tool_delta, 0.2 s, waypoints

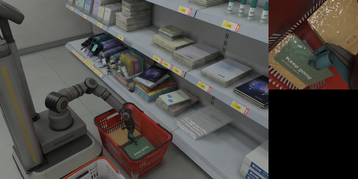R 9 1244 1175, 55 52 -66, -33 86 40, 5, tips 13 33 102, 17 51 105, 4 51 105. Base. Camera 1378, 0 56 83, 100 0 0

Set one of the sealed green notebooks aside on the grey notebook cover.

R500490496499500500495t502515494i499487495m500496498 B500500500
